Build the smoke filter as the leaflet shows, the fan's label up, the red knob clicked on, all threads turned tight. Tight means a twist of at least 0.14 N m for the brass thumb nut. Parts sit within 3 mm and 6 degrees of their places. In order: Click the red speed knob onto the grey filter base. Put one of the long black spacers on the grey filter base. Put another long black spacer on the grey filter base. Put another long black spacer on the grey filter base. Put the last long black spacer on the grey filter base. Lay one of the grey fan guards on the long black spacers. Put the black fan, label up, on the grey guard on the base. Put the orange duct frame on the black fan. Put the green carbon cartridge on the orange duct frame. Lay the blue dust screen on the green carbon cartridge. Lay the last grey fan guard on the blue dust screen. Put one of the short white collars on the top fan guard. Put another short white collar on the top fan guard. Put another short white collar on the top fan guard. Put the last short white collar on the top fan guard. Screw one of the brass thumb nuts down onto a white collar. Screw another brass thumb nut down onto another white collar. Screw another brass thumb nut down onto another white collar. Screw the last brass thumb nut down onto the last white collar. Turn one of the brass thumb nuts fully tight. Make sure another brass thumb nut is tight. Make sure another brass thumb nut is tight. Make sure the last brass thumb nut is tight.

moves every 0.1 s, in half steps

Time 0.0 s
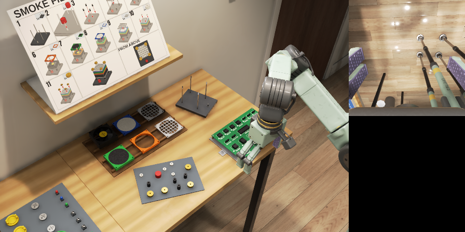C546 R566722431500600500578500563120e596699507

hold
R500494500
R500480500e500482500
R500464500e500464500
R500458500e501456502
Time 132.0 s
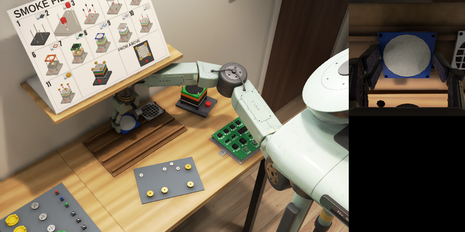C546 R459781521491599511576500565079e554726518

R503490497521500519500
R503492497522500521500
R506490498522500521500
R513488494522502521500
R525484491520506520500
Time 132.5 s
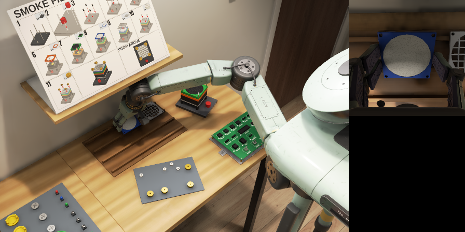C546 R461779520473591531576501564079e565721520

R553478486512514519500
R582472482503522518500
R600470485493528514500
R606472489483530507500
R607474495479532502500e593496503
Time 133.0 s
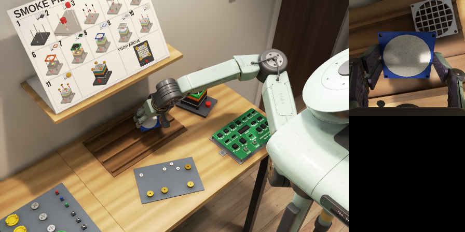C546 R481772516468588536587512549079e587714523

R602476499478532499500
R599476503476532500500
R596474506478532499500
R591476513478534499500
R578476523480534498500
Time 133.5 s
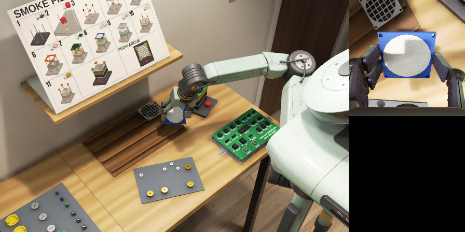C546 R508765518476594526597520516079e609714521

R566472537479534496500
R553468547481532495500
R543468560480532494500
R534468568480532494500
R527474578482532493500
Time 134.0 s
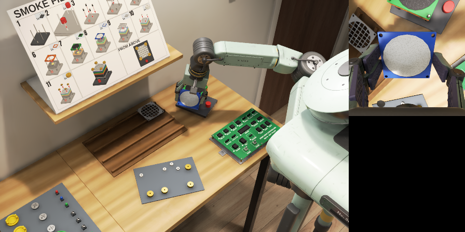C546 R521757532486598514597516484079e618714519

R520482581483532492500
R515490581484532489500
R513494581484532489500
R511498571489526490500
R509498561492524492500
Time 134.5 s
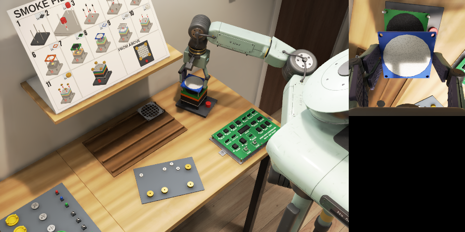C546 R524755552497600502590503457079e610713520

R506498543495518493500
R506500528496512495500
R503500512
R502500504
hold
hold
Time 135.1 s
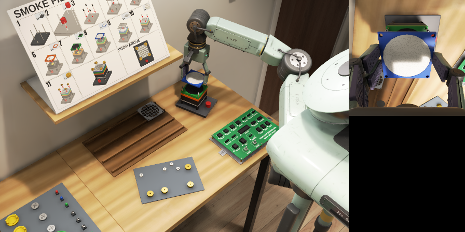C546 R525755557500600500587500450079e606713521

R499512498
R499522498502500499500
R499526498
R500522500
R500516500
